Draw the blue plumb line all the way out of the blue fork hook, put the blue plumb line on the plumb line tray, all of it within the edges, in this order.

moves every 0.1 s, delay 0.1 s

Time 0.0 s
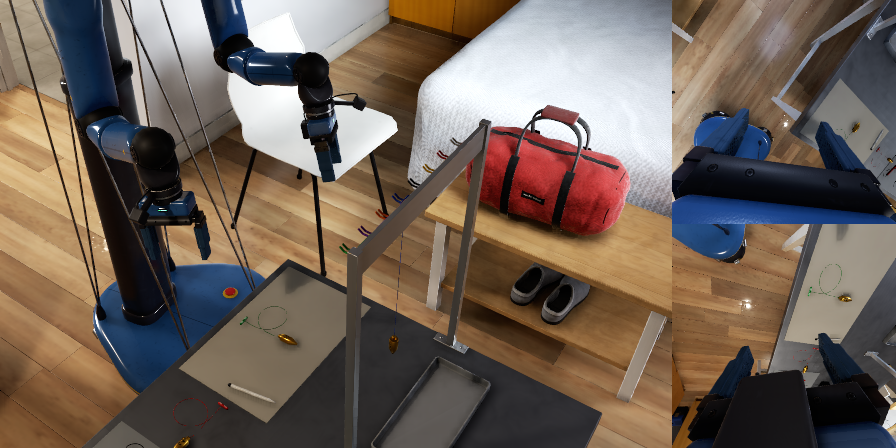C540 R425739511511598485598487488094e373706581 L498739582520595477488479403094e436703655

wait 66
B500500501
B503501508
B509502521
B516502536
B522503549
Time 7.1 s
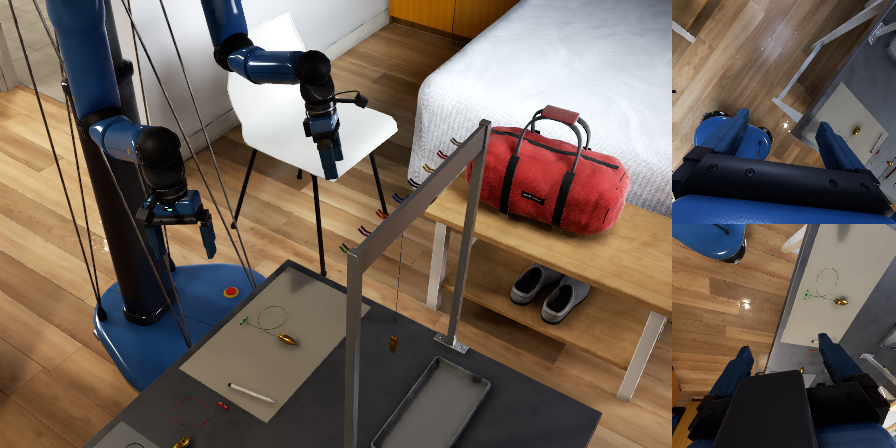C540 R430739512512598485599486491094e377706580 L500739586521595477491479403094e437703657

B526505560
B528506567
B530507570
B529507569
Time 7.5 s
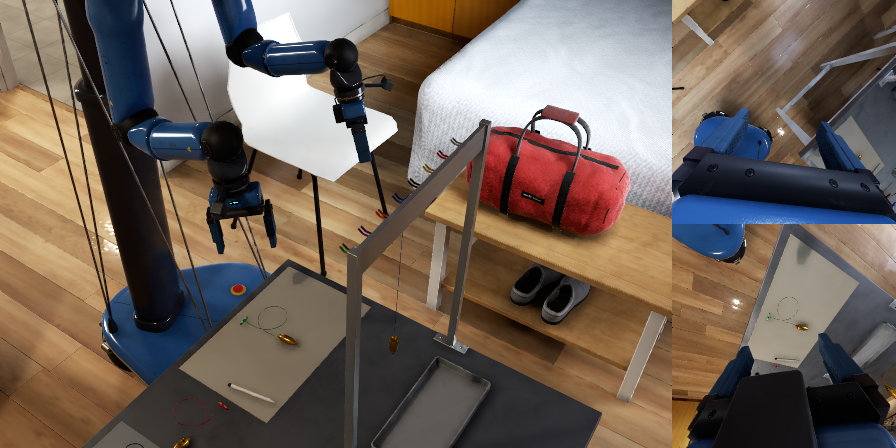C540 R462740520514598488599487508094e397706578 L518739605524595481509479403094e443703664

B527506565
B524505558
B520504548
B514502534
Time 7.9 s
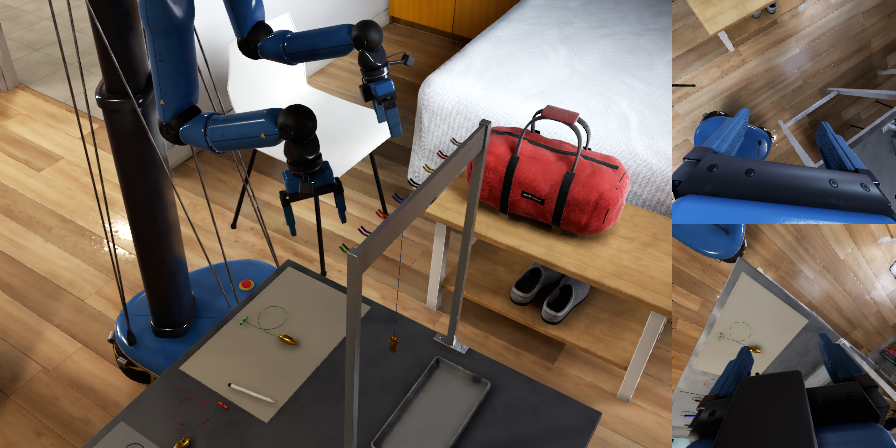C540 R495739537516598490595487527094e419706581 L533739631527595486528478406094e448703674

B508501520
hold
hold
hold
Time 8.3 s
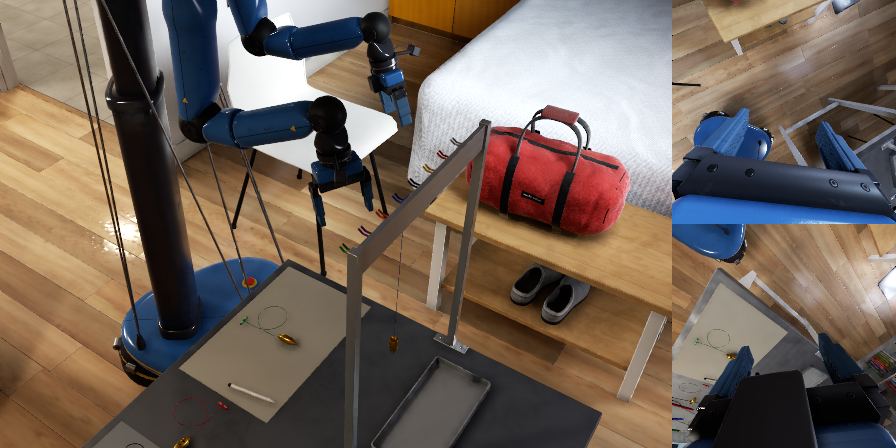C540 R505740544517598491593487534094e427706582 L537739641528595488534478408094e449703677

hold
hold
hold
hold
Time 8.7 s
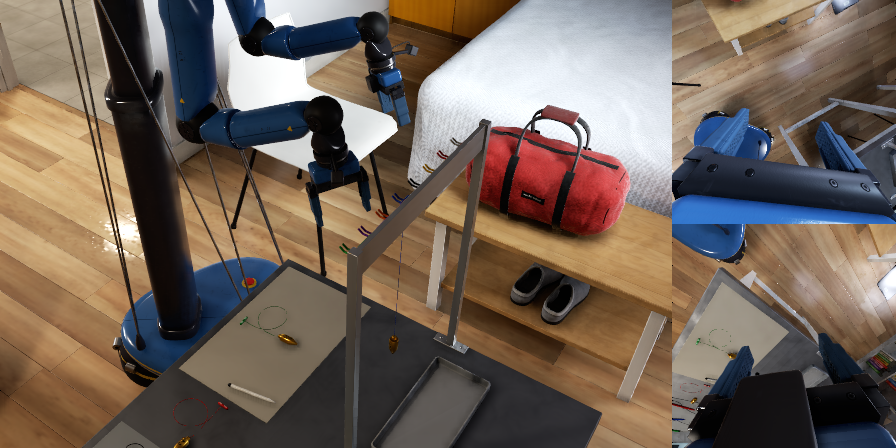C540 R504739544517598492593487534094e427706582 L536739641528595488534479408094e449703677

hold
hold
R499501500 L499501500
R500506500e500506500 L500506500e500506500
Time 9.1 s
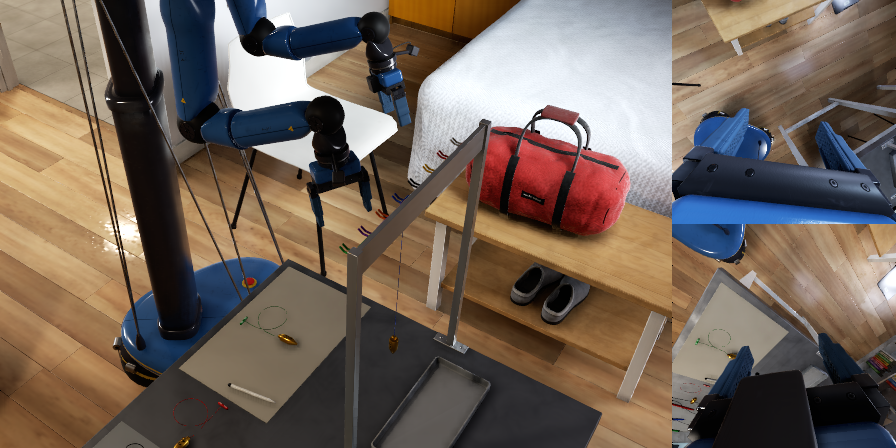C540 R505739544517598492593487534094e427706582 L537739641528595488534479408094e449703677

R500513500e500514500 L500513500e500514500
R501519500e500520500 L500519500e500520500
R501524500e499521500 L500524500e499521500
R500525500e499520501 L500526500e499521500
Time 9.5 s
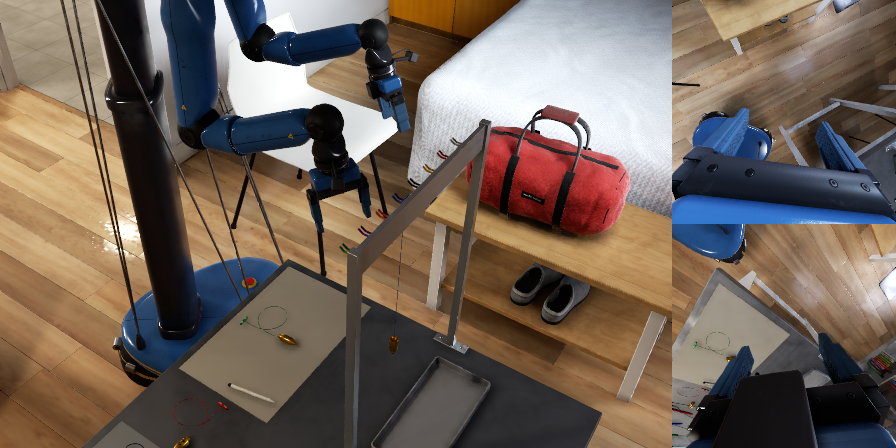C540 R505745544517598492593487534094e426712582 L537744641528595488534479408094e448708677

R499522500e499520501 L500522500e500520500
R499519500e500520500 L500519500e500520500
R500520500e500520500 L500520500e500520500
R500520500e500520500 L500520500e500520500
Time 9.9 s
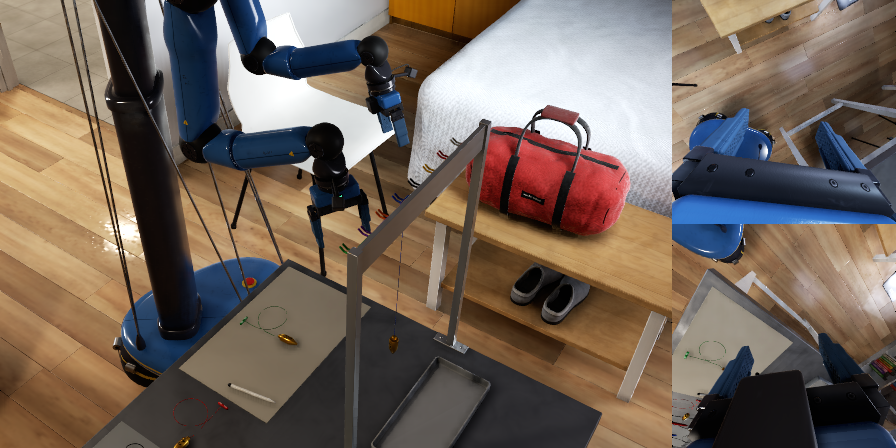C540 R505755544517598492593487534094e426721583 L537755641528595488534479408094e448718677

R500520500e500520500 L500520500e500520500
R500519500e500520500 L500519500e500520500
R500519500e500520500 L499519500e500520500
R500518500e500520500 L499518500e500520500
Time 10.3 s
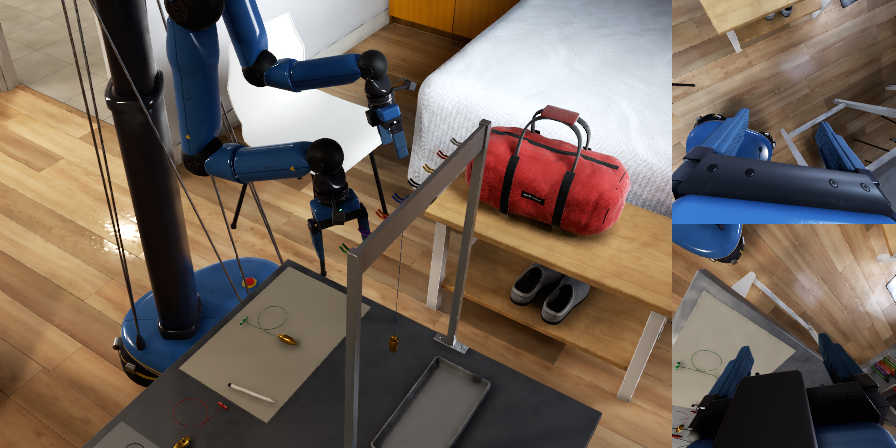C540 R505764544517598492593487534094e426729583 L537764641528595488534479408094e448726677

R500514500e501520499 L500514500e501520500
R500507500e502514499 L500507500e502513499
R500501500
L500499500
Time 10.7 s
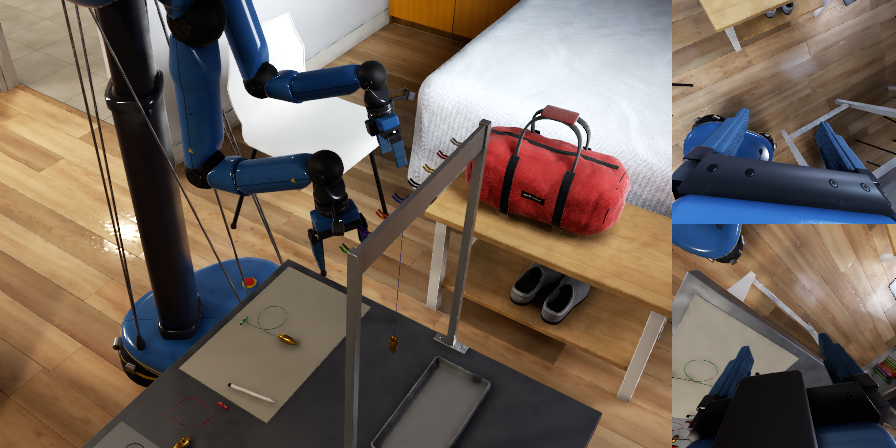C540 R505770544517598492593487534094e427737582 L537770641528595488534479408094e449734677

hold
hold
R501495496500504498500
R502489490500510496500
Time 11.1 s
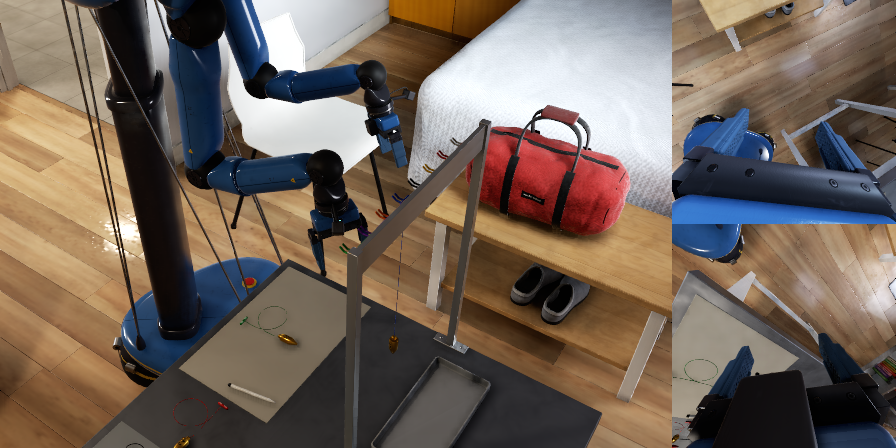C540 R505770544517598492593487534094e427737582 L537770641528595488534479408094e449734677

R504480481500518493500
R506472473501525490500
R507465466502530487500
R508460462502533485500
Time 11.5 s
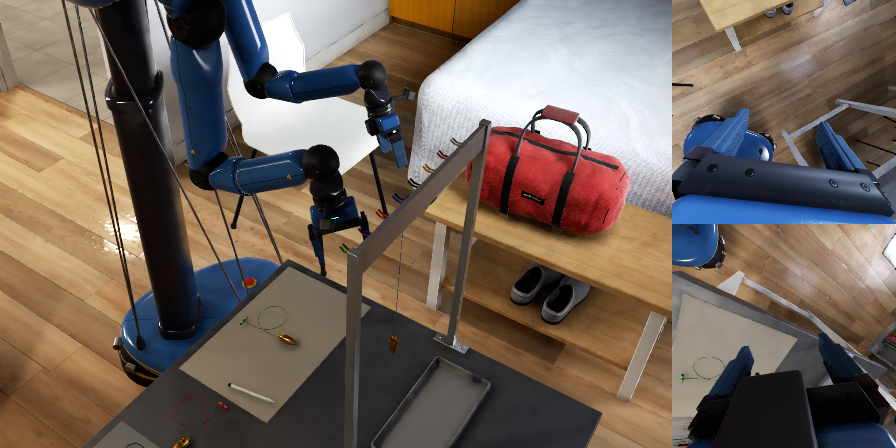C540 R507762536524596487597477509094e430737581 L537770641528595488534479408094e449734677

R508457461504533484500
R507456460505532483500
R507456460506531483500
R506456461507530482490
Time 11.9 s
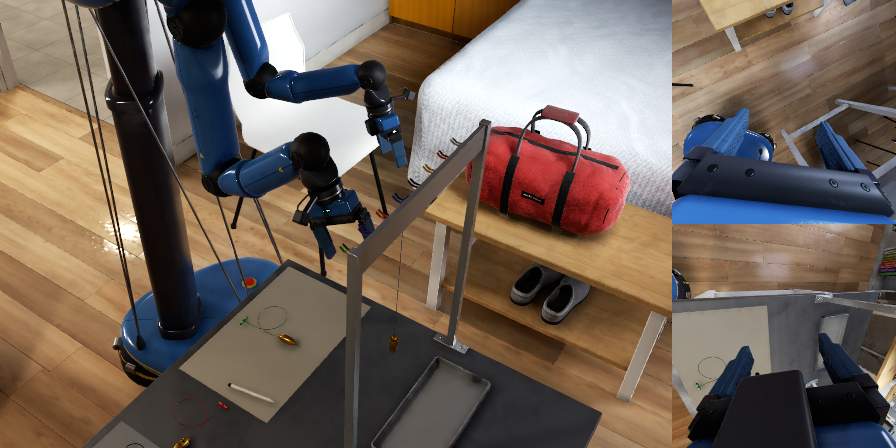C540 R510743519538590478581456461094e438737574 L537770641528595488534479408094e449734677

R506455461508529482500
R505454462509527482479
R505454463509525481500
R505453464509524481469
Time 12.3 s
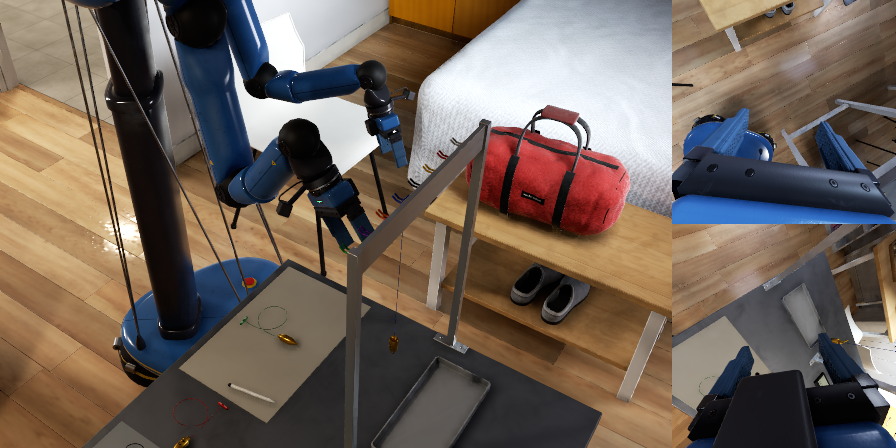C540 R513723502550581469541446426094e448734561 L537770641528595488534479408094e449734677

R505452464510523481500
R504451465511522481486
R503450467511520481500
R503450469511518482489
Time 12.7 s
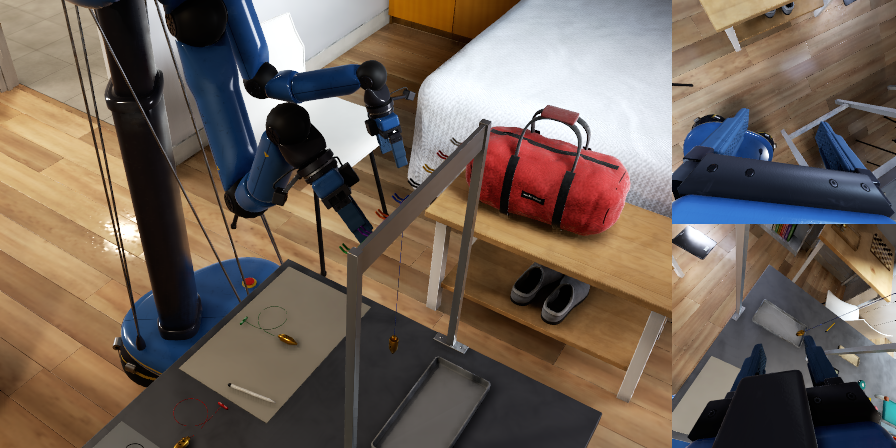C540 R516702486560571462497454411053e456727545 L537770641528595488534479408094e449734677

R503449471511517482500
R503449473511516482500
R502451476510514483500
R502454480509512485500
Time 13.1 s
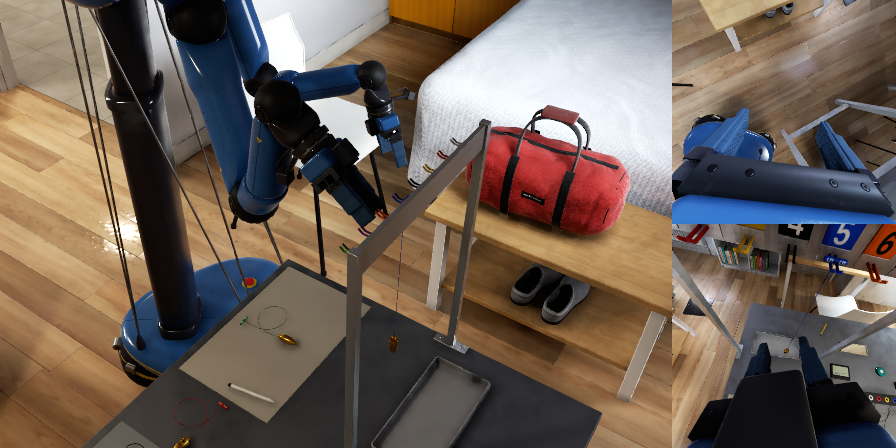C540 R517680473567561457464476410042e461716528 L537770640528595488534479408094e449734677

R502460485508510488500
R501466488506508490500
R500476492504505493500
R500486496502503495500
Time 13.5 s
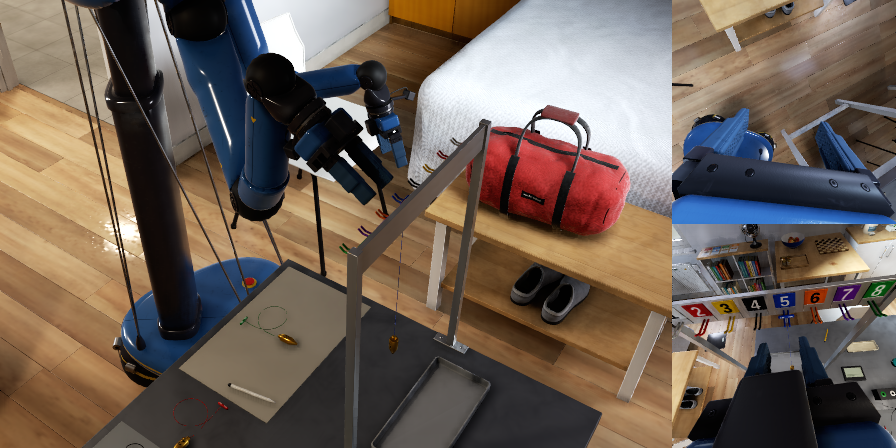C540 R518662466570553453447496415042e464706517 L537770641528595488534479408094e449734677

R500493499
hold
R500500500500500500500
R500500500
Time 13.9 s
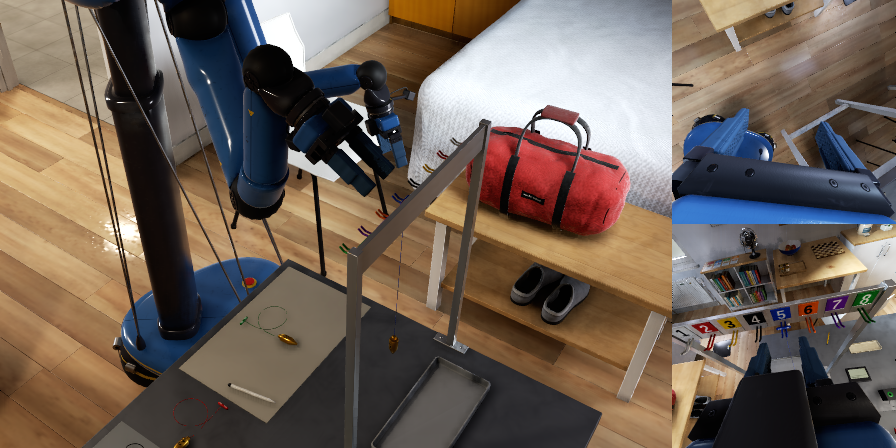C540 R518658465571551452445500417042e465703516 L537770641528595488534479408094e449734677

hold
hold
hold
hold
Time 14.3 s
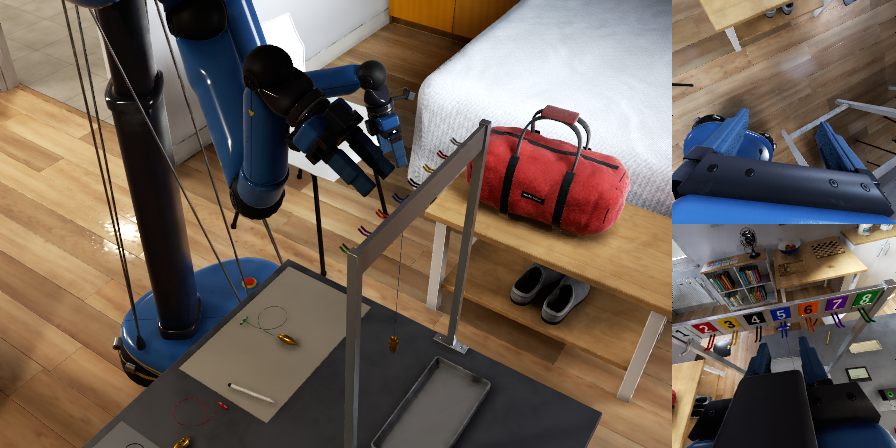C540 R518658465571551452445500417042e465703516 L537770641528595488534479408094e449734677

hold
hold
hold
hold
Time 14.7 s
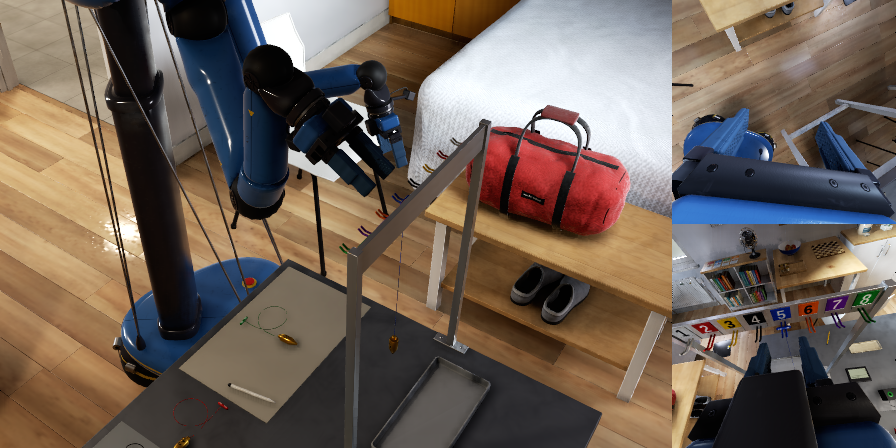C540 R518658465571551452445500417042e465703516 L537770641528595488534479408094e449734677

hold
hold
hold
hold
